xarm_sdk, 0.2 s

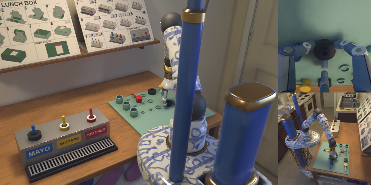R 454 -228 28, 0 0 -100, 52 86 0, 49, tips 0 -33 147, 28 16 147, -29 17 147. Base. Camera -550 630 790, 73 -49 -47, -54 -84 2
arm.set_servo_cartesian([454.5, -227.9, 28.4, 179.8, -0.1, 148.8])
arm.set_gripper_position(295)
arm.move_thumb(0.0, -32.5, 146.7)
arm.move_index(27.9, 16.3, 147.4)
arm.move_middle(-28.9, 16.5, 146.8)
base.move(0.0, 0.0, 0.0)

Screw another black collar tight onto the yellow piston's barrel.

arm.set_servo_cartesian([454.5, -227.9, 28.3, 179.8, 0.0, 148.8])
arm.set_gripper_position(201)
arm.move_thumb(0.0, -27.6, 145.2)
arm.move_index(20.5, 11.8, 144.3)
arm.move_middle(-21.9, 13.0, 144.8)
base.move(0.0, 0.1, 0.0)
